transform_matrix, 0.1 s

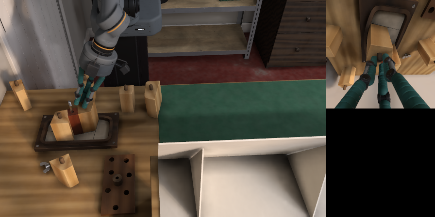R 591 -77 982, 15 -43 -89, 65 72 -24, 16. Base. Camera 1332 154 1718, -69 3 -73, 4 100 -1
matrix: -0.742 0.653 0.151 0.591 0.545 0.719 -0.431 -0.077 -0.390 -0.238 -0.890 0.982; gripper: 0.016
base: 0.000 0.000 0.000

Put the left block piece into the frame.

matrix: -0.742 0.653 0.152 0.591 0.545 0.719 -0.432 -0.077 -0.391 -0.238 -0.889 0.982; gripper: 0.027
